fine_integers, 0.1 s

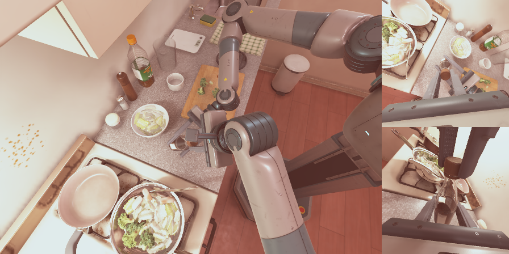R 610 -299 126, 88 22 -43, 44 -75 50, 56. L 559 -257 235, 25 -43 -87, -24 -90 37, 30. Camera 633 -68 737, -15 -42 -89, -92 38 -2
60953,-29876,12617,23002,10183,15676,5617,55930,-25668,23510,26791,-2550,4158,3018

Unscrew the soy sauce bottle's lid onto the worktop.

60960,-29946,12626,22982,10177,15606,4562,55824,-25614,23671,25754,5931,2059,6
